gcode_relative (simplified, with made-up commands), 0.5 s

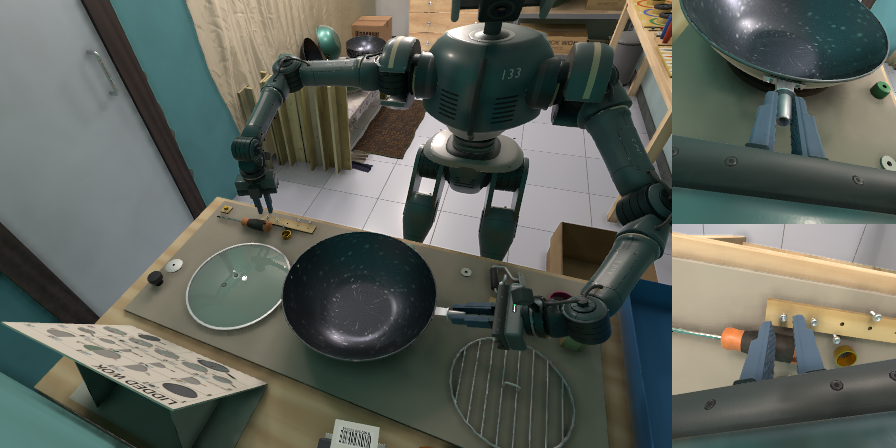R 380 -522 56, 0 0 -100, -39 92 0, 19. L 579 66 104, 0 -91 -42, -100 0 0, 14. Base. Camera 1004 55 748, -63 -35 -69, -40 91 -10

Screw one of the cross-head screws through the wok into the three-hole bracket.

T1 G91 G1 X0.9 Y0.5 Z-14.8 A0.3 B-0.4 C-21.0 S19.0
T2 G91 G1 X0.0 Y0.0 Z0.0 A0.0 B0.0 C0.0 S0.0
